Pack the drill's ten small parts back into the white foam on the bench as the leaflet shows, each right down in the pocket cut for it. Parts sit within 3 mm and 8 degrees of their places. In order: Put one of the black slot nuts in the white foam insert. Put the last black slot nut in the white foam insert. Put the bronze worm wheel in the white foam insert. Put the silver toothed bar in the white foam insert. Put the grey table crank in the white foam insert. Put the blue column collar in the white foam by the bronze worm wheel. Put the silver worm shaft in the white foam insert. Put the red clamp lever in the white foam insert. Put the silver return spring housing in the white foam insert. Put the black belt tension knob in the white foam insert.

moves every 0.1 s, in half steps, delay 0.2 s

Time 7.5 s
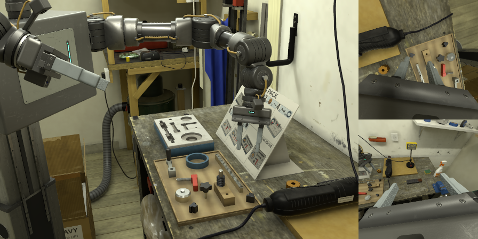C522 R464550411590543493509466406110e365530369 L546640507489597478405496531044e519557571

L509600496523508487500
L508596497518508488500
L506578498515506490500
L503560498510504493500
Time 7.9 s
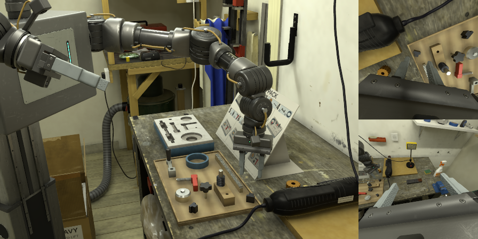C522 R464550411590543493509466406110e365530369 L548658507496600494407498536044e518564558

L502536499
L500520500501500497500
L500506500
hold
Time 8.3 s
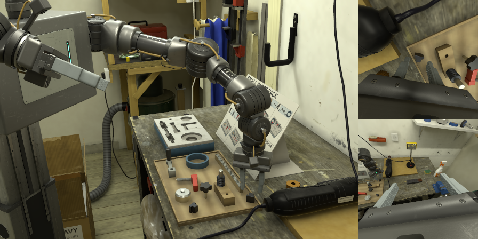C522 R464550411590543493509466406110e365530369 L549669507500600500408500538044e514572549

hold
hold
L498512501500498500500
L497522502
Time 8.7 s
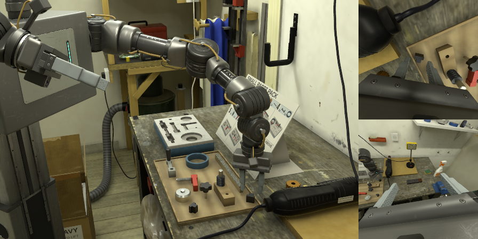C522 R464550411590543493509466406110e365530369 L549669507500600500408500538044e514572549

L497530502501498502500
L498528501
L500520500
L498512501
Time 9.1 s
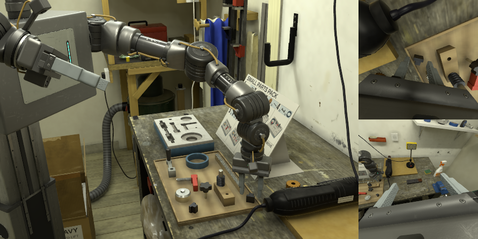C522 R464550411590543493509466406110e365530369 L548674507500600500407500537044e513575548

hold
hold
hold
L501500502500500500460
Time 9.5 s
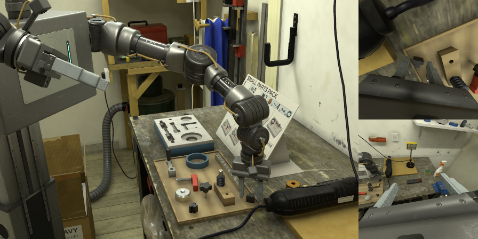C522 R464550411590543493509466406110e365530369 L548676507500600500407500537044e512577547

L500500500500500500460
L500500500500500500460
hold
hold
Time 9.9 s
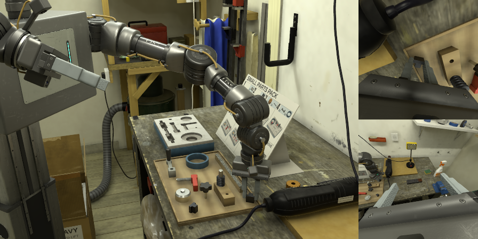C522 R464550411590543493509466406110e365530369 L548676507500600500407500537025e512577547

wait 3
L500478500
L500458500
L500444500
L500448500
L500466500
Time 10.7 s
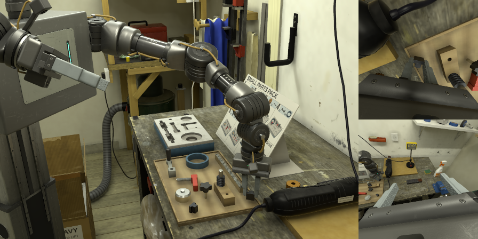C522 R464550411590543493509466406110e365530369 L548672507500600500407500537025e514574549

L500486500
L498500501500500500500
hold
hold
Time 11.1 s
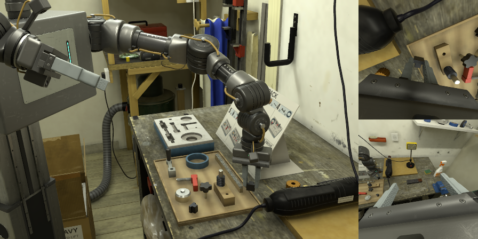C522 R464550411590543493509466406110e365530369 L548665507500600500407500537025e515569551

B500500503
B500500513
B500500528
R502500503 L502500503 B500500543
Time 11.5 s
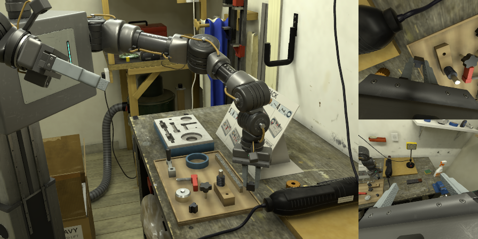C522 R464550411590543493509466406110e365530369 L548665507500600500407500537025e515569551

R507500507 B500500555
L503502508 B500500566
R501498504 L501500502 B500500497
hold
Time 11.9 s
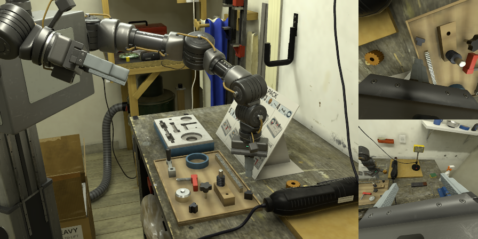C522 R476550421590543503519466408110e383530369 L549665526500600500404500526000e512569566

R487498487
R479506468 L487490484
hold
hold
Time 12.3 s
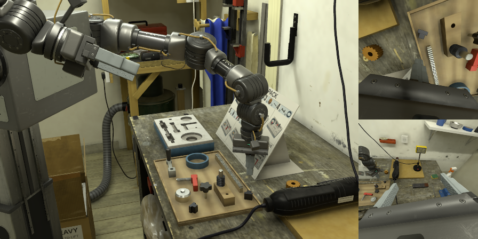C522 R476549422590543502518465408110e381530369 L550665526500600499404500527000e512569565

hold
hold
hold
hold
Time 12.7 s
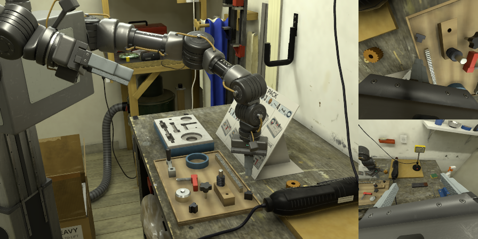C522 R476550421590543502519466408110e382530369 L550665525500600500404500527000e512569565

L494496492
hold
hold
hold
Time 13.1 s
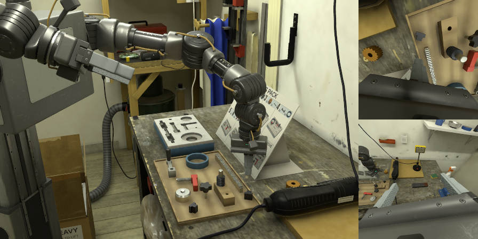C522 R475550420590543502518466408110e382530369 L549664525500600500404500527000e512569566

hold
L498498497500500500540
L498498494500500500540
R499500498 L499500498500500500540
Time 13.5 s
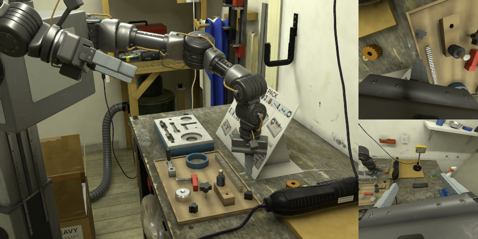C522 R476550422590543502519466408110e382530369 L550665526500600500404500527000e512569566

L501500502500500500531
hold
L501500502
hold
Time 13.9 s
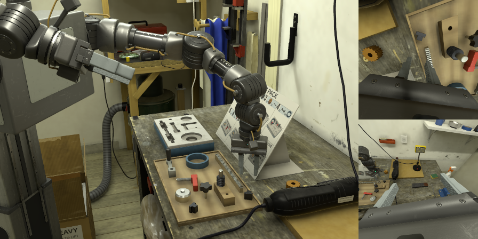C522 R475550421590543502519466408110e382530369 L550665526500600500404500527045e512569566

hold
hold
hold
hold
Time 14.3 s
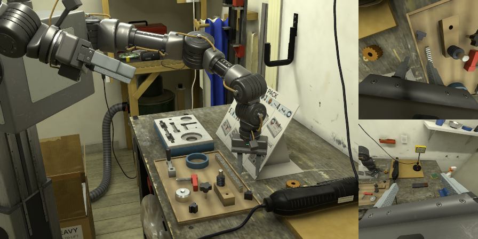C522 R475550421590543502519466408110e382530369 L550665526500600500404500527045e512569566

hold
L498492494
L496488483500502500500
L493486468500504500500
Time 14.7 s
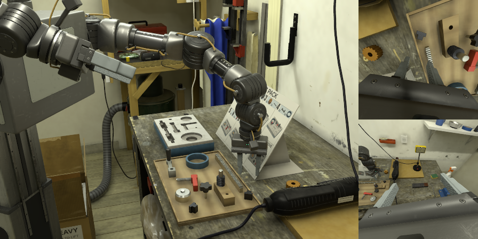C522 R476550422590543502519466408110e382530369 L550665526500600500404500527045e512569566

L493494457500506500500
L493506447500508500500
L492520445502508499500
L493528454
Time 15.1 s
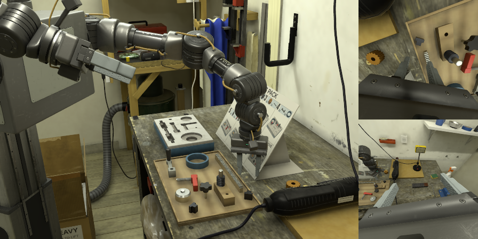C522 R475550421590543502519466408110e382530369 L549663520500600500404500529045e511568561

L495528467500504500500
L497520485
L498510494
hold
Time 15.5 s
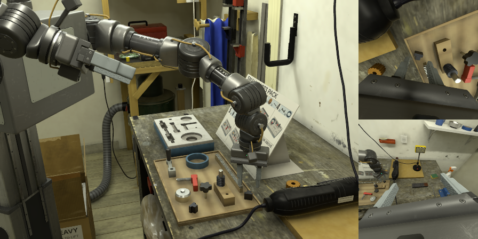C522 R475550421590543502519466408110e382530369 L547668510499600500406499533045e507573548

hold
hold
hold
L501510502
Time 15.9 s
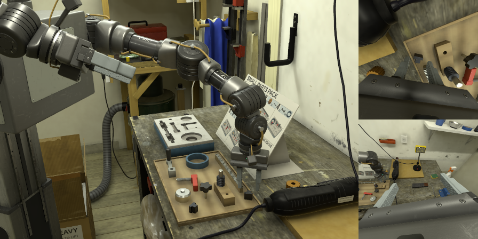C522 R476550422590543502519466408110e382530369 L547669510500600500406500533045e507573548

L501522504499500498500
L501530504
L502528503
L501520502
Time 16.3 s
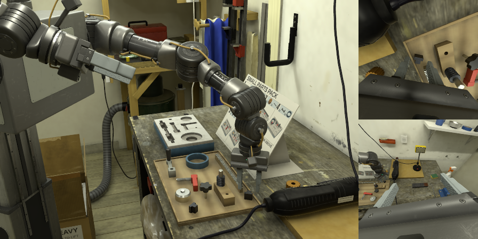C522 R475550421590543502519466408110e382530369 L547672511500600500406500533045e506576548

L498512501500498500500
L500504500
hold
hold
